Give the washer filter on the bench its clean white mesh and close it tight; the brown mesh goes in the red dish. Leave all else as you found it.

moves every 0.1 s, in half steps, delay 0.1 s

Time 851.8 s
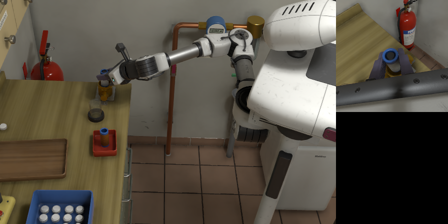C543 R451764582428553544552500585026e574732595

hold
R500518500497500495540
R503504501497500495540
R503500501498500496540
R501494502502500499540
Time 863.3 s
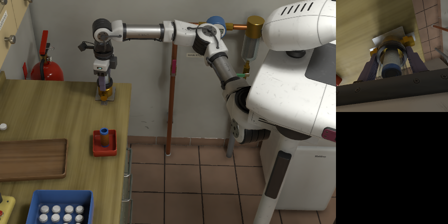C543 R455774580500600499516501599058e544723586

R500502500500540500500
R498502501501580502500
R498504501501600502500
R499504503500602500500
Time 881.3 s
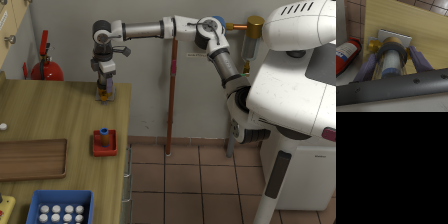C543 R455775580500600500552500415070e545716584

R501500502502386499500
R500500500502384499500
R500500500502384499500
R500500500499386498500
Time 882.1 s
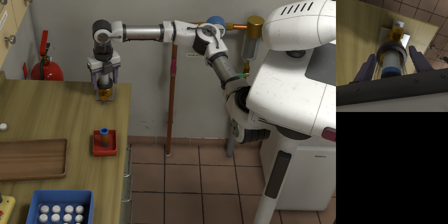C543 R455775580500600499588500548070e544723586

R499500498500386500500
R500502500500384500500
R500500500502384499500
R500500500502384499500
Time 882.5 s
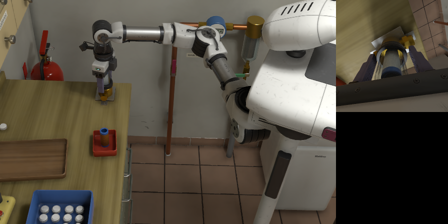C543 R455775580500600500525500597070e544727587

R500500500502384499500
R500502500499386498500
R500500500499386498500
R500500500500384500500
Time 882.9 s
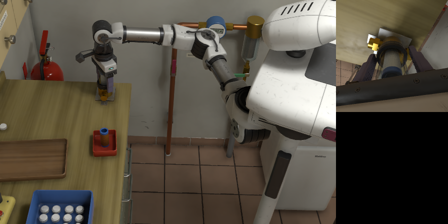C543 R455775580500600500438500578070e543729588

R500500500502384499500
R500500500502384499500
R500500500501386497500
R500500500499386498500
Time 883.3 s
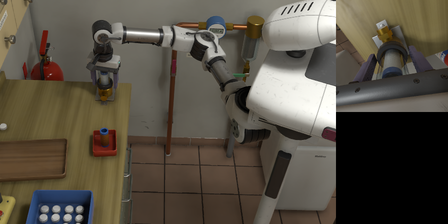C543 R455775580500600500400500508070e543731588

R500500500500384500500
R500500500500384500500
R500500500502384499500
R499500498502386499500
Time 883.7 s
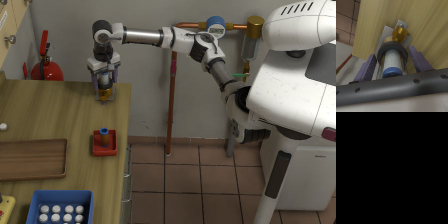C543 R455775580500600500426500432070e543733588

R500500500502392499500
R500500500499430498500
R500500500499472498500
R500500500500496500500
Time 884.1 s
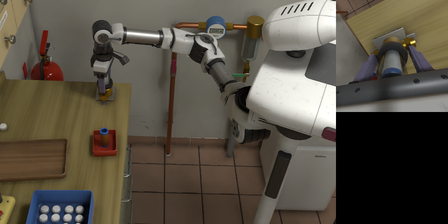C543 R455775580500600500484500401070e542734588

hold
R500500500500502500460
R500500500500500500460
R500500500500500500460
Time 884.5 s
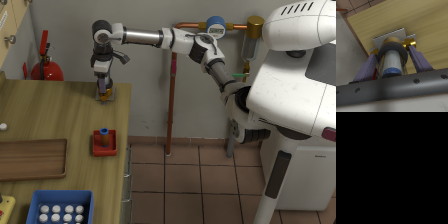C543 R455775580500600500489500401070e542734588

hold
R500500500500500500460
R500500500500500500490
R500500500500508500490
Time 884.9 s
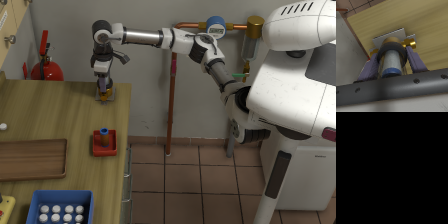C543 R455775580500600500489500401058e542734588

R500500500500546500490
R500500500500588500500e501480497
R500502500500612500500e507470496
R501502502501616502500
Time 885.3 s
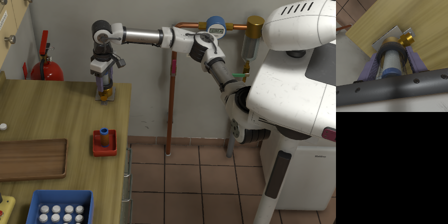C543 R455775580500600500459500409058e543732588

R501502502501616502500
R501502502499616503500
R501502502499618503500
R501502502499618503500
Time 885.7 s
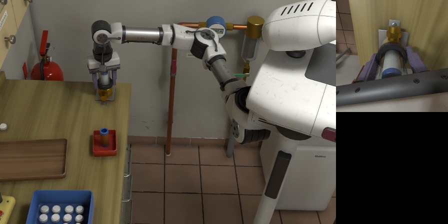C543 R455775580501600500403501478058e543728587

R501502502499616503500
R501502502499616503500
R501502502500616504500
R501502502502618504500
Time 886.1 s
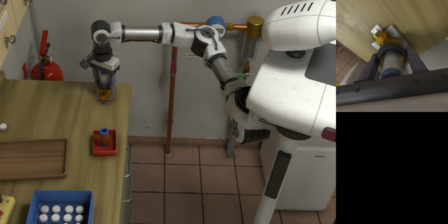C543 R454775580501600499418501557058e543725586

R502502504502618504500e507492501
R504502503501616502500
R504502503501616502500e507492501
R503502501503616501500
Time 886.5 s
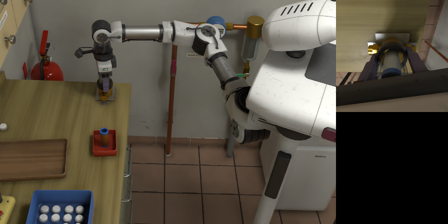C543 R454775580500600499486501599058e544723586

R503502501503618501500
R503502501503618501500
R503500501502616499500
R503500501500616500500
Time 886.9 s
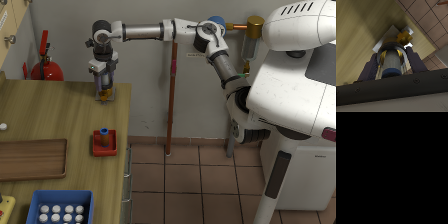C543 R454775580499600499556501583058e545720585

R503500501500616500500
R502500499500614500500e502496499
R502500499500594500500
R502500499500572500500
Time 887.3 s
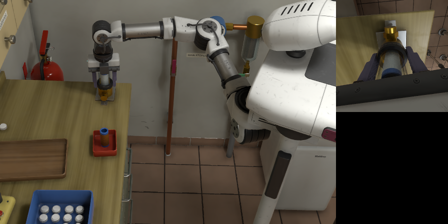C543 R454775580500600500600500507058e545716584

R502500499500560500500e502510504
R502500499500558500500
R502500499498560501500e502508504
R500500500499558503500
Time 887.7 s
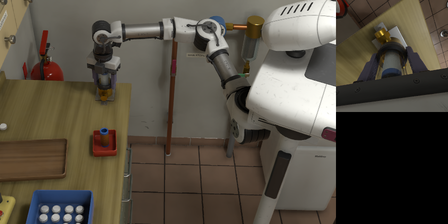C543 R455775580500600500594500466058e545717584

R501500502500540500500
R502500504500522500500
hold
hold
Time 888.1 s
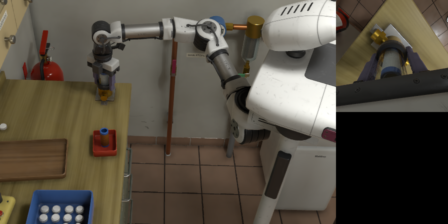C543 R454775580500600500586500448058e544717584

R503500505500528500500
R503500505500544500500
R503500505500538500500
hold
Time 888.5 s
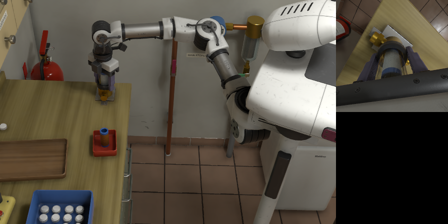C543 R454776580500600500576500435058e544716584

hold
R501500502501506502522
hold
hold
hold
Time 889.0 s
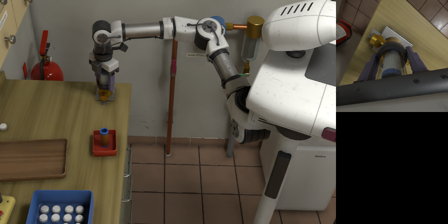C543 R455776580500600500574500433062e545716584

hold
hold
R499498498
R499478498500492500500
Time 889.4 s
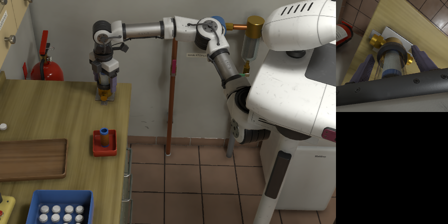C543 R455776580500600500573500432080e545716584

R502456499500482500500
R502432499500472500500
R502418499500466500500
R503414496503464501500
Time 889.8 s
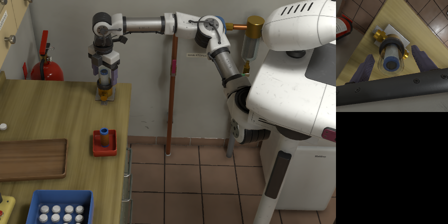C543 R455765580499600500582501443080e545713583

R506420495504464503500
R517438489509468509500e530486505
R528458485515474517500e551504521
R536474482518478522500e565516530
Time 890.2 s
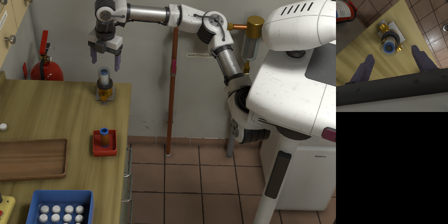C543 R456751579496600503592505462080e547708581

R536482479519480524500e567524531
R536486477519482524500e565530530
R536486477519482524500e560534525
R534486478518484522500e555528519
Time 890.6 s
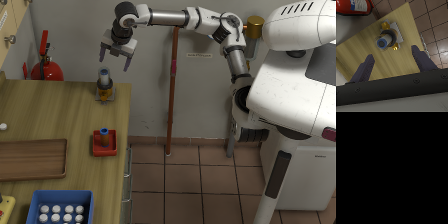C543 R465746574475596516594528480080e561712587

R528488484516488519500e548514511
R515494490e530504505
R504500495502498504500e510502502
R499502498
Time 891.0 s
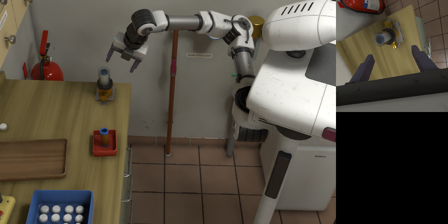C543 R469744572464590523591539489080e571716590

R500500500
hold
hold
hold
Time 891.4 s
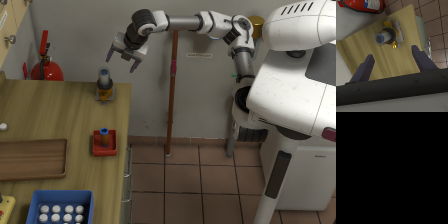C543 R469744571463590522591540489080e571716590

hold
hold
hold
hold
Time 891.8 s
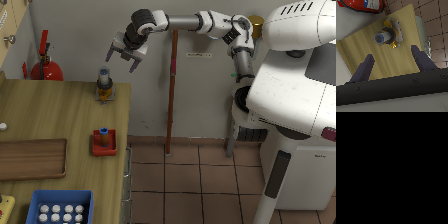C543 R469744571464590522591539489080e571716590

done
